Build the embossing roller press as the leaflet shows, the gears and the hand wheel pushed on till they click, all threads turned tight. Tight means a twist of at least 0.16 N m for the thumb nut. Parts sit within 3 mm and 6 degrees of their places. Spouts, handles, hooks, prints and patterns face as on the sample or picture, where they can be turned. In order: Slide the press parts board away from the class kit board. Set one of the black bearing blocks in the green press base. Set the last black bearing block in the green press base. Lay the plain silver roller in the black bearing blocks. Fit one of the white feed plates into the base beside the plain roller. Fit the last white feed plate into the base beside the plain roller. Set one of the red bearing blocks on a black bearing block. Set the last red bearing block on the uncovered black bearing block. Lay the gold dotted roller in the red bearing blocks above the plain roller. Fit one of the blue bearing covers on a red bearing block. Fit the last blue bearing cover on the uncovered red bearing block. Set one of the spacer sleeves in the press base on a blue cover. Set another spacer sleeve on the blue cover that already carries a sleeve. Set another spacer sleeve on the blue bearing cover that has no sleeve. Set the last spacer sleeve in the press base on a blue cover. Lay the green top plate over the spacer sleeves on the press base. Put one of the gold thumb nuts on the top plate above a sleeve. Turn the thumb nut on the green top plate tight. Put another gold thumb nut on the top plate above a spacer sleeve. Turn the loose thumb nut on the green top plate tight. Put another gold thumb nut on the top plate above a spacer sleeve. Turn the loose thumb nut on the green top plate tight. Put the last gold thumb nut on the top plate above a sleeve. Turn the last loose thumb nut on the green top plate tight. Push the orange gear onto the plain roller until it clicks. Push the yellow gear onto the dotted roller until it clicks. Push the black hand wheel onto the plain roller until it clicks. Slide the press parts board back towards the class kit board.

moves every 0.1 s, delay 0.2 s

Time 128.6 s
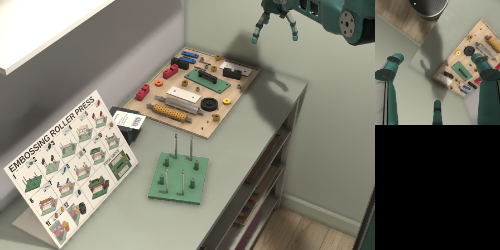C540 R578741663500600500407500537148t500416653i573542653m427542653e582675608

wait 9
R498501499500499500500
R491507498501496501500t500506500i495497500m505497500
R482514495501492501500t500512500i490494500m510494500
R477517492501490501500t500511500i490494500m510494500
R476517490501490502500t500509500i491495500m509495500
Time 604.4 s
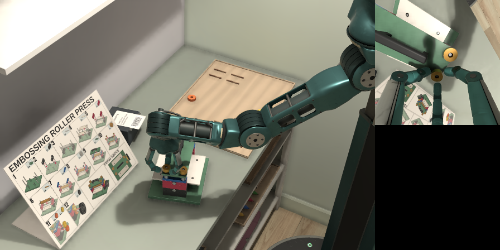C540 R487789541499600500480500402034t500474652i522513652m478512652e549741530

hold
R494488502501498503500t500496500i504502500m496502500
R488477508502496505500
R484478526504494507500
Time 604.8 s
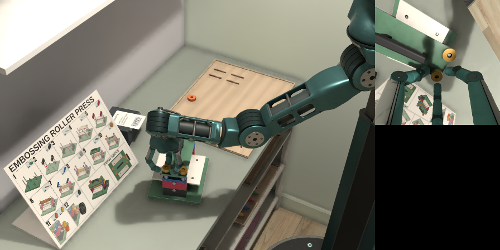C540 R487789541500600500479500402037t500473653i523513652m477513652e548740530

R483487545506493508500
R485495557507493507500
R488499561508494506500
R493501563509494506500
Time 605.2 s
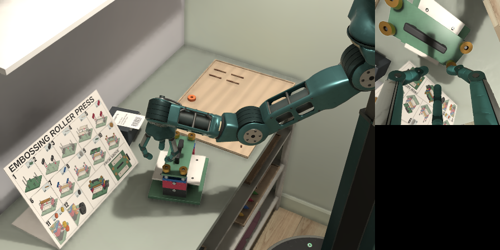C540 R481781551491599504486503401045t500469653i527515652m473515652e548739534

R497501563510494505500
R500501563510494504500
R502500563511494504500
R505501563512494503500
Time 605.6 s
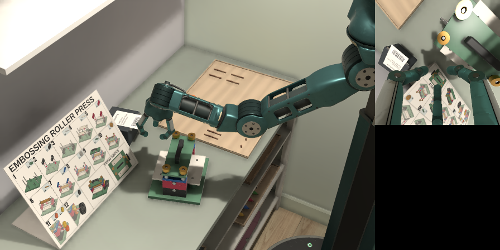C540 R476781577482597515495514401045t500469653i527515652m473515652e550742545

R508501562512494502500
R512500562512494502500
R515499561512494501500
R518498560513494500500
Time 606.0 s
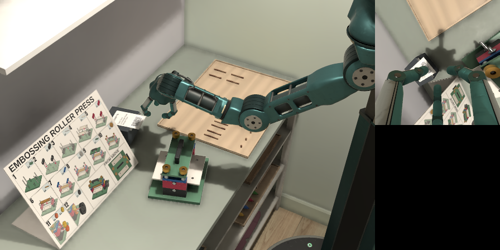C540 R477781604477593528503529404045t500469653i527515652m473515652e554745554

R521498559513495499500
R525499558513495499500
R527498556514494498500
R530498555514494497500
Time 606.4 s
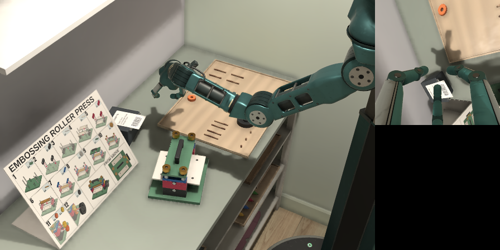C540 R484780630473587542510546412045t500469653i527515652m473515652e560748564

R532497552514494497500
R532498545513495496500
R529498538512496496500
R524499530510496497500
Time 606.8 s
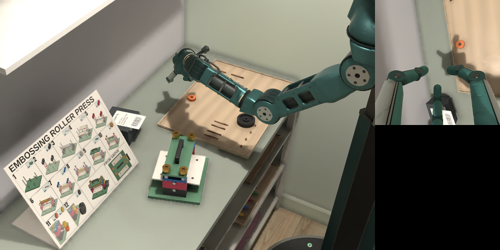C540 R495779654472578555520561423045t500469653i527515652m473515652e569752571

R519499522507497498500
R511499512504499499500
hold
hold
